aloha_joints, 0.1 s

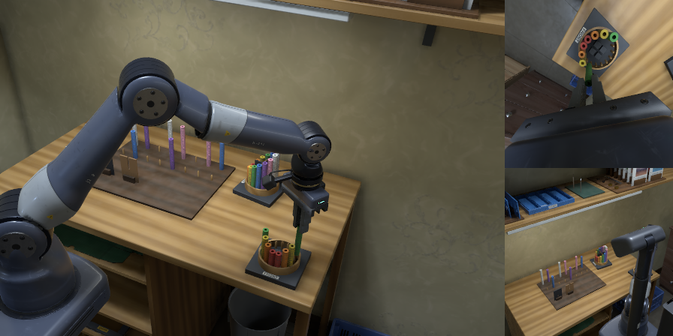R joints 54 49 58 1 71 -18, 402 -463 147, 3 -2 -100, 59 81 0, 14. Torso joints 484. Base. Camera -399 -630 831, 78 29 -55, 38 -93 5
[0.940, 0.859, 1.016, 0.013, 1.237, -0.309, 0.12, 0.484, 0.000, 0.000, 0.000]

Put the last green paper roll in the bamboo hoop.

[0.940, 0.867, 1.019, 0.010, 1.224, -0.310, 0.10, 0.484, 0.000, 0.000, 0.000]
